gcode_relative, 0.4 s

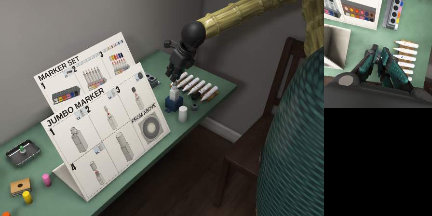R 572 -460 165, 35 -17 -92, -43 -90 0, 12. Camera 249 576 933, 25 -71 -66, -94 -34 0

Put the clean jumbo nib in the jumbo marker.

G91 G1 X0.2 Y-0.4 Z-14.5 A0.0 B0.0 C0.0 S0.0
